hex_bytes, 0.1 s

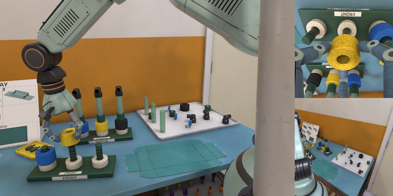R -260 266 531, 8 99 13, -89 1 46, 51, tips 0 -33 146, 30 17 146, -29 15 147. Base. Camera 406, -1 28 96, 100 3 0

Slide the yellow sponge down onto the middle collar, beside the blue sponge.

80980682B800800800BE4800800800800800800800800800800800800
